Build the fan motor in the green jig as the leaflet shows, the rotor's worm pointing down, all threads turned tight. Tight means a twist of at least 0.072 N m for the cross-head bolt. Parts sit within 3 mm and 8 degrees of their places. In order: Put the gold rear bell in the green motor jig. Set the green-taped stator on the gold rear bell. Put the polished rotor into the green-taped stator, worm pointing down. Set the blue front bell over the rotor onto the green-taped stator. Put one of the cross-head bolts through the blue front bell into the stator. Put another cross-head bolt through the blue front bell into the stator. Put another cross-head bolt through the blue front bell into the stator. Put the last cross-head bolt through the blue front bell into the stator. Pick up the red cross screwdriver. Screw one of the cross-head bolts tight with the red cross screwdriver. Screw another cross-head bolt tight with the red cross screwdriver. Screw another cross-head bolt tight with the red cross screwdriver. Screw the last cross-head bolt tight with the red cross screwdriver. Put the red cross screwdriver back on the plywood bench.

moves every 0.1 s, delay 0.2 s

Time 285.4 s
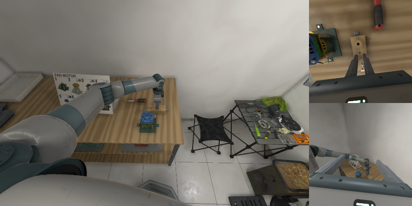C551 R596552298421507561560527575128e631624226 L502690389500600500503500600020e434602342 E516551

L499499499500500500480
hold
hold
hold
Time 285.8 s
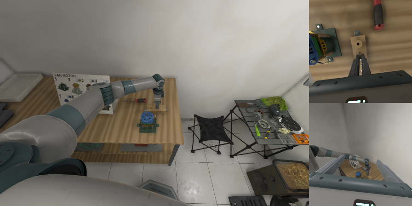C551 R596552298421507561560527575128e631624226 L502690389500600500503500600008e434602342 E516551

L499498499
L499491499
L499483499
L499474500
L498468499
L495460496500503500500
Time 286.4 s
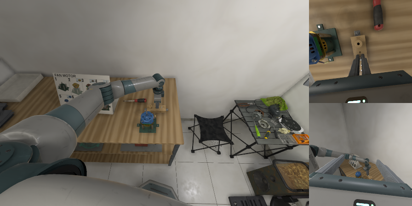C551 R596552298421507561560527575128e631624226 L502688389500600500503500600008e433601342 E516551

L491454493500507500500
L484456486500514500500
L478464479500520500500
L472473474499524500500e462485500
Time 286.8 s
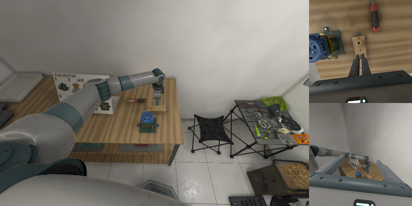C551 R596552298421507561560527575128e631624226 L501676388500600501507499600008e428596344 E516551

L468480471499525500500e460486498
L466480469499526500500
L464476466499526500500
L464470465500527500500
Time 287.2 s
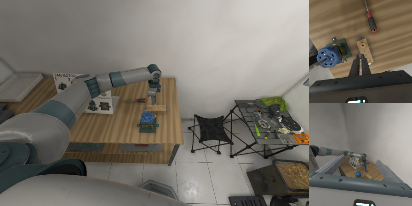C551 R596552298421507561560527575128e631624226 L495668383500600501527499596008e418592344 E516551

L465466465499527500500
L468469466499526500500
L470477468499525500500
L477495474499520500500
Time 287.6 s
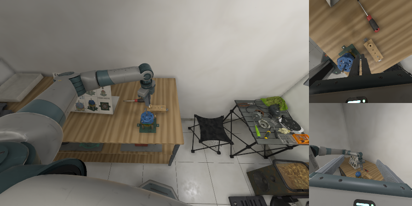C551 R596552298421507561560527575128e631624226 L483659371500600501555499583008e401586341 E516551

L483512481500515500500
L490521488
L494522494
L497515497500502500500
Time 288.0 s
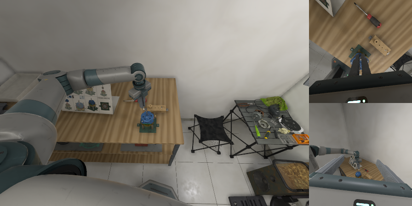C551 R596552298421507561560527575128e632624226 L477657365501600500570499571008e395584340 E516551

hold
hold
hold
hold
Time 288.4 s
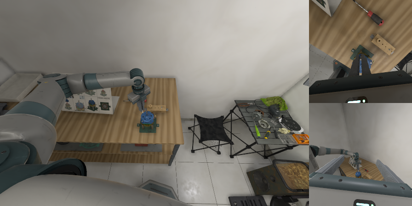C551 R596552298421507561560527575128e632624226 L475662363500600500573500568008e394587338 E516551

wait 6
L499501500
L499503500
L499504500
L499505500
L499504500
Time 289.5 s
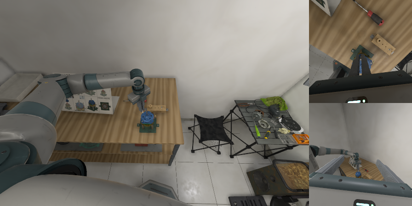C551 R596552298421507561560527575128e632624226 L476663363500600500573500568008e394587338 E516551

L499503499
L499502499
hold
L499501499
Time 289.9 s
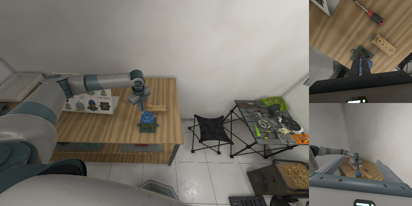C551 R596552298421507561560527575128e632624226 L475665364500600500573500568008e394588338 E516551

hold
hold
hold
L500500499
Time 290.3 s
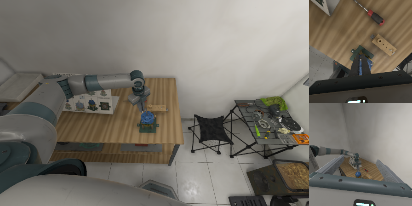C551 R596552298421507561560527575128e632624226 L475665364500600500573500568008e394588338 E516551

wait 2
L499500500
L499501500
hold
L499502499
L500503499500500501500
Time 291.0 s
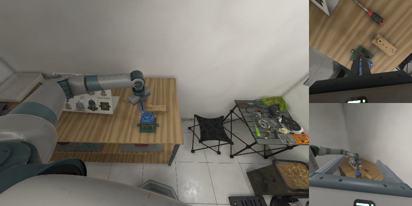C551 R596552298421507561560527575128e632624226 L476666364500600500573500568008e395588338 E516551

L500504499
L500505499499500501500
L499506499499500501500
L499507499
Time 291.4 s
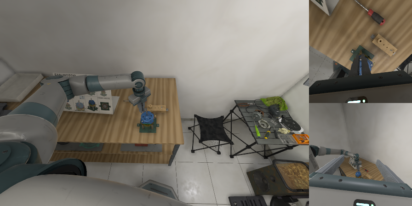C551 R596552298421507561560527575128e632624226 L476667364500600500573500568008e395589338 E516551

L499507499
L499507499
L499506499
L499506499
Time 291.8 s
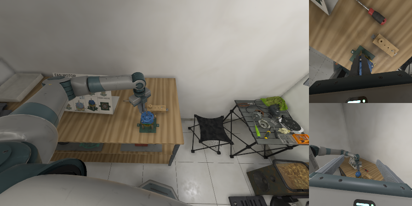C551 R596552298421507561560527575128e632624226 L476669364499600499573501568008e396590338 E516551

L500505499
L500505499
hold
L499502499
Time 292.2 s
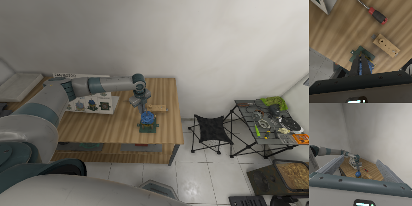C551 R596552298421507561560527575128e632624226 L476671364499600499573501568008e396591337 E516551

hold
hold
hold
L499499499500500500512
hold
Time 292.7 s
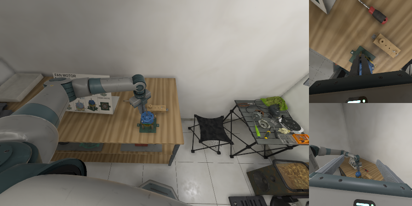C551 R596552298421507561560527575128e632624226 L476672364499600499573501568008e397591337 E516551

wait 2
L499495500
L499487499
L501473501500499500500
L503458502500498500500
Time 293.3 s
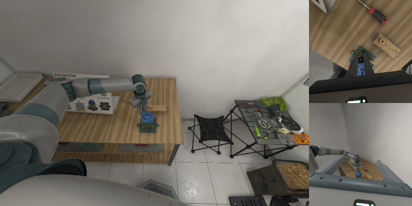C551 R596552298421507561560527575128e632624226 L476672364499600499573502568020e397591337 E516551

L510456509500493500500
L521467517500486500500
L530486525500480500500e535496516
L536505530500477500500
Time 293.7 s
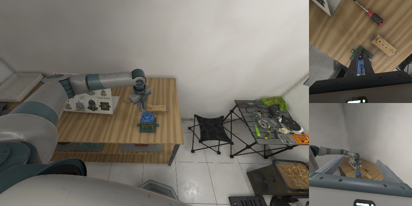C551 R596552298421507561560527575128e632624226 L477660365499600499571501571020e398586340 E516551

L539518531500475500500
L540527530501475500500
L541529527501475500500
L542527525502475499500
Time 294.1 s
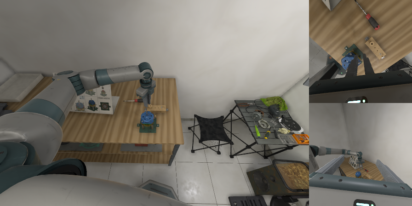C551 R596553299421507561560527575128e631624226 L488662374499600498552502585020e411589344 E516551

L543524524502475499500
L543521524502474499500
L541524523502476500500
L537533521501478500500
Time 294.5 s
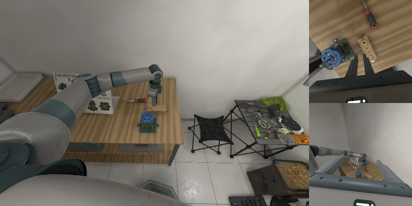C551 R596552298421507561560527575128e631624226 L499669381499600499531502595020e423593345 E516551

L528541516501483500500
L517544510
L508539505
L502531502
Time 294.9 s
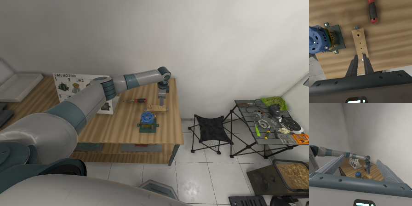C551 R596553298421507561560527575128e631624226 L512680388499600499506501600020e442599343 E516551

L499521500501499499500
hold
hold
L499501499
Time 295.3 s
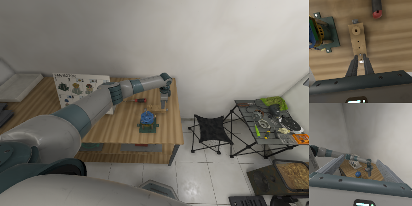C551 R595552298421507561560527575128e631624226 L513689389500600499503501600020e445602341 E516551

hold
hold
hold
L499499499500500500480
hold
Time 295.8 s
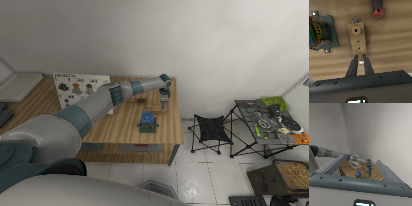C551 R596552298421507561560527575128e631624226 L513690389500600500503500600020e445602341 E516551

L499499499
hold
L498495499
L498487499
L499477499
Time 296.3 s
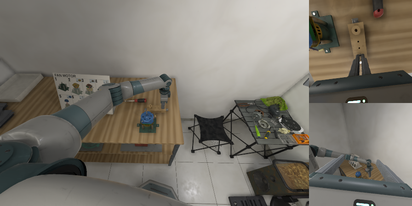C551 R596553298421507561560527575128e631624226 L513690389500600500503500600008e445602341 E516551

L499470499e495485508
L498461497500501500500
L496452492500503500500
L491449481500509500500
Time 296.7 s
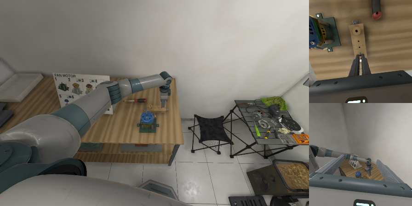C551 R595552298421507561560527575128e631624226 L513684389500600500503500600008e443601342 E516551

L486452467500516500500
L480460455500522500500
L478469447499525500500
L476473444499527501500
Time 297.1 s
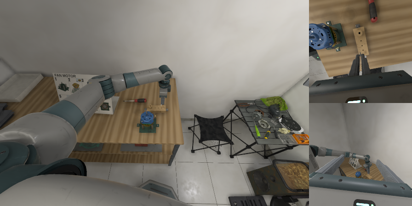C551 R595553298421507561560527575128e631624226 L510669382500600501516499599008e432594345 E516551

L476474443499527501500e464489499
L475472444499528501500
L475470444499528500500
L474473445499528500500
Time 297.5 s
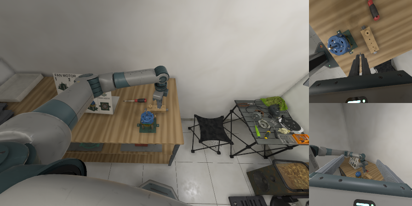C551 R596553298421507561560527575128e631624226 L504660366500600501542499591008e421591345 E516551

L474481445499527500500
L477496452499524501500
L482514463499518501500
L488525476499512501500
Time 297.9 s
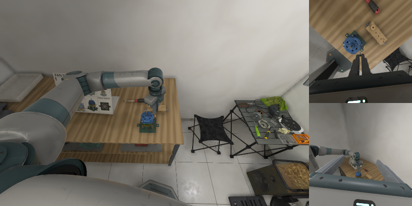C551 R596552298421507561560527575128e631624226 L497654352501600501563499577008e413588345 E516551

L493528487
L496521494
L498513497
hold
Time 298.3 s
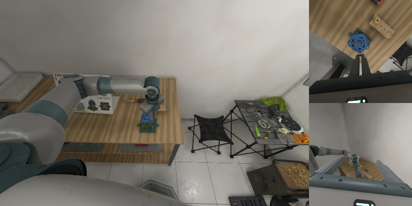C551 R596552299421507561560527575128e631624226 L494661344500600500573500568008e409592342 E516551

hold
hold
hold
hold
hold
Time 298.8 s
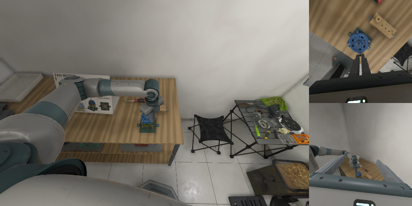C551 R596552298421507561560527575128e631624226 L493663344500600500573500568008e409593342 E516551

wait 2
L499500500
L499502500
L499504501
L499505500
L499505500
L499504499
L499503499
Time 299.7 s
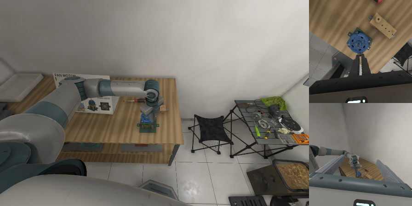C551 R596552298421507561560527575128e631624226 L493664344500600500573500568008e409593341 E516551

L499502499
hold
L499501499
hold
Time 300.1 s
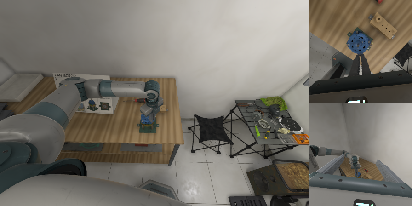C551 R596552298421507561560527575128e631624226 L493665344500600500573500568008e409594341 E516551

hold
L499500499
hold
L499500499
hold
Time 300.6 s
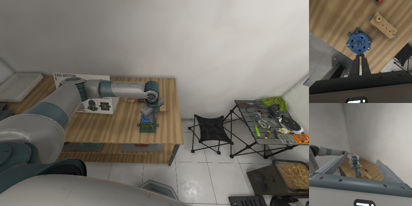C551 R596552298421507561560527575128e631624226 L493666344500600500573500568008e409594341 E516551

L499501499
hold
L499502499
L499502500
L499503500499500500500
L499505500
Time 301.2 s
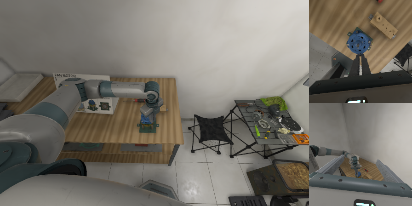C551 R596552298421507561560527575128e631624226 L493666344500600500573500568008e409594341 E516551

L499506500
L499507499499500500500
L499506499
L499506499
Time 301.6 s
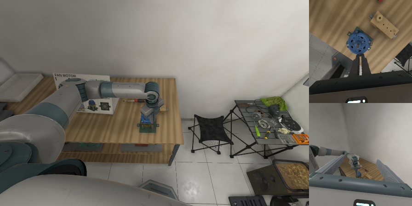C551 R596552298421507561560527575128e631624226 L493668344500600499573501568008e409595341 E516551

L499506499
L499506500
L499506500
L499505500
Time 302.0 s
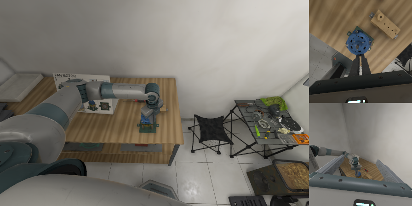C551 R596552298421507561560527575128e631624226 L493670344499600499573501568008e409596340 E516551

L499504499
L499503499
hold
hold
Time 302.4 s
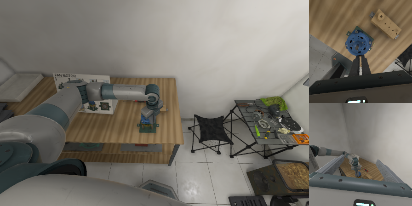C551 R596552298421507561560527575128e631624226 L494672345500600499573501568008e409597340 E516551

hold
hold
L499500499500500500540
L499500499500500500540
L499499499500500500524
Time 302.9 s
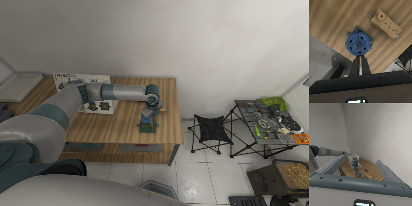C551 R596553298421507561560527575128e631624226 L493672344499600499573501568026e409597340 E516551

hold
L499494499
L499485499
L498471501
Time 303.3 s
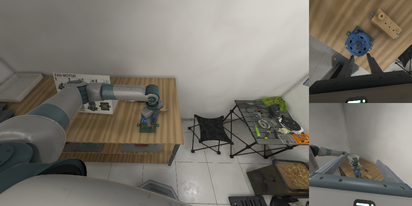C551 R596552298421507561560527575128e631624226 L493672344499600499573501568050e409597340 E516551

L496454503500498500500
L489443510500495500500
L479440520500489500500
L469450533500483500500
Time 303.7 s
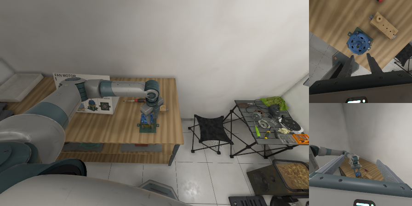C551 R596552298421507561560527575128e631624226 L493661345499600499572501569050e408592342 E516551

L461467545500478500500
L460488554500476500500
L463507560500475500500e479492494
L467522563501476500500
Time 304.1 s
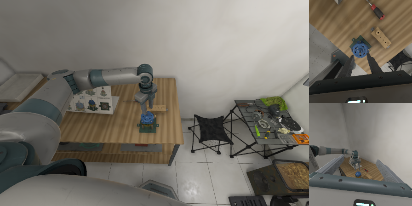C551 R596552298421507561560527575128e631624226 L483649357500600499557501582050e400584342 E516551

L471530565501477500500
L472533566502478500500
L472531567502479500500
L471529567502479500500
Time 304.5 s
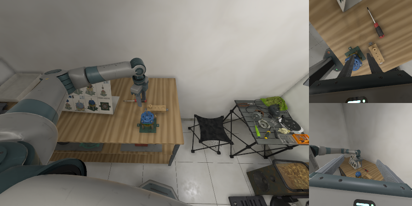C551 R596552298421507561560527575128e632624226 L475656377500600498536502593050e398584341 E516551

L471527567502480500500
L471530565501481500500
L473534561501483501500
L477539551501486501500
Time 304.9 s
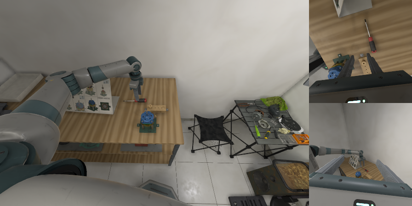C551 R596552298421507561560527575128e632624226 L467664395501600499517501598050e401586341 E516551

L484542535502490501500
L490540521
L495534509
L497524503
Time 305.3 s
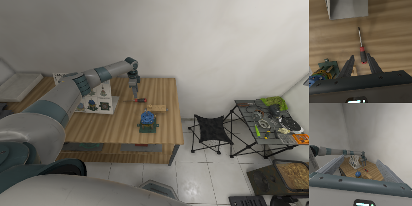C551 R596552298421507561560527575128e632624226 L461677410500600499502501600050e412591343 E516551

hold
hold
L500502499
hold
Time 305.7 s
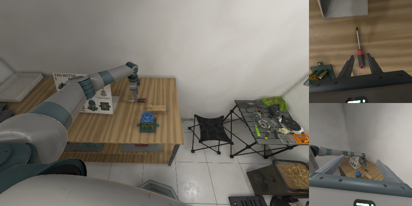C551 R596552298421507561560527575128e632624226 L460683412500600500501500600050e414594342 E516551

hold
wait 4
L500499498
hold
hold
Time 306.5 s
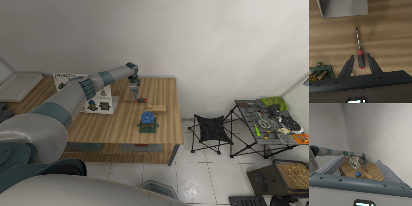C551 R596552298421507561560527575128e632624226 L460683411500600500502500600050e414594342 E516551

hold
L500508499
L500517499
L501529499500500499500
L500536499
L500534499
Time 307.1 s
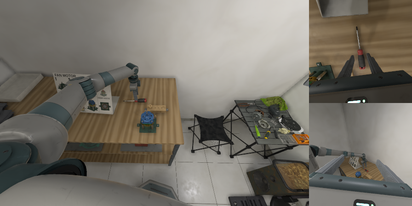C551 R596552298421507561560527575128e632624226 L460686411500600500502500600050e416596342 E516551

L499527498500500500500
L499516498
L499507499
hold
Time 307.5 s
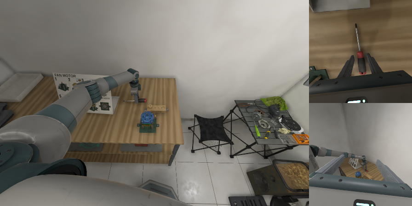C551 R596552298421507561560527575128e631624226 L461696411500600500502500600050e420599341 E516551

hold
hold
hold
hold
R499499499500500500460 L499499499500500500460
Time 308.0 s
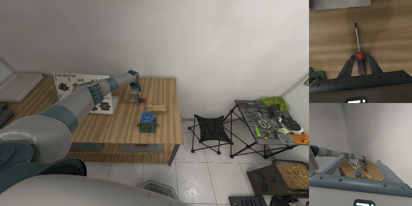C551 R596552298421507561560527575128e631624226 L461698411500600500502500600050e422600341 E516551

R499499499500500500460 L499499499500500500460
R499499499500500500460 L499499499500500500465
R499499499500500500468
hold
